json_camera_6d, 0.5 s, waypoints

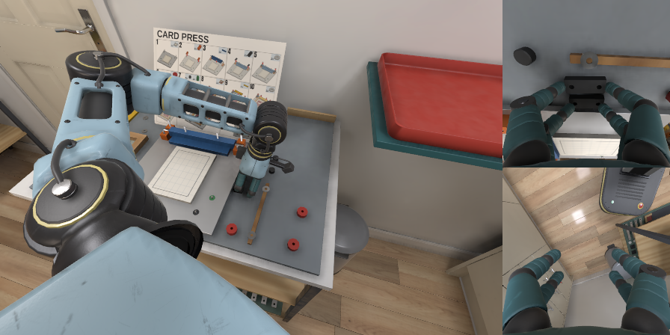R 429 335 213, 0 64 77, -77 -49 41, 70, tips 19 -43 131, 19 43 131, -19 43 131, -19 -43 131. L -12 40 620, -23 58 78, -25 74 -62, 53, tips 18 33 131, 19 -36 131, -19 -25 131, -19 27 131. Base. Head 47 50. Camera 532, 0 -64 -77
{"right": {"position": [0.429, 0.335, 0.213], "rotation": [-0.636, 0.589, -0.498, -0.771, -0.490, 0.406], "gripper": 0.070, "thumb": [0.019, -0.043, 0.131], "index": [0.019, 0.043, 0.131], "middle": [-0.019, 0.043, 0.131], "ring": [-0.019, -0.043, 0.131]}, "left": {"position": [-0.012, 0.040, 0.620], "rotation": [0.942, 0.335, 0.026, -0.246, 0.742, -0.624], "gripper": 0.053, "thumb": [0.018, 0.033, 0.131], "index": [0.019, -0.036, 0.131], "middle": [-0.019, -0.025, 0.131], "ring": [-0.019, 0.027, 0.131]}, "base": [0.000, 0.000, 0.000], "head": [0.818, 0.872]}

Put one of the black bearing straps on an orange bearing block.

{"right": {"position": [0.429, 0.334, 0.214], "rotation": [-0.636, 0.588, -0.499, -0.771, -0.490, 0.406], "gripper": 0.070, "thumb": [0.019, -0.043, 0.131], "index": [0.019, 0.043, 0.131], "middle": [-0.019, 0.043, 0.131], "ring": [-0.019, -0.043, 0.131]}, "left": {"position": [-0.017, 0.011, 0.608], "rotation": [0.940, 0.339, 0.029, -0.248, 0.741, -0.624], "gripper": 0.036, "thumb": [0.018, 0.022, 0.129], "index": [0.019, -0.016, 0.128], "middle": [-0.019, -0.008, 0.126], "ring": [-0.019, 0.009, 0.126]}, "base": [0.000, 0.000, 0.000], "head": [0.817, 0.872]}
